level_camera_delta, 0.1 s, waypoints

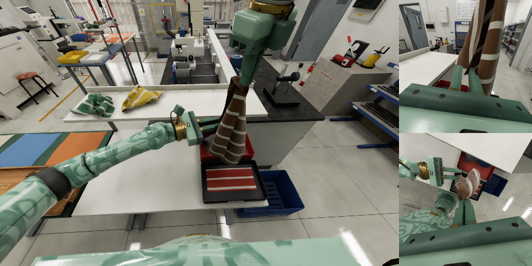R 109 145 299, -1 99 10, 79 -5 61, 2. L 62 332 348, 94 5 33, 31 20 -93, 16. Base. Head -3 48. Camera 687, 0 74 67, 100 0 0

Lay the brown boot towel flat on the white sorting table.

R500500500500500500499 L502502497500500500503 B500500500 E499500
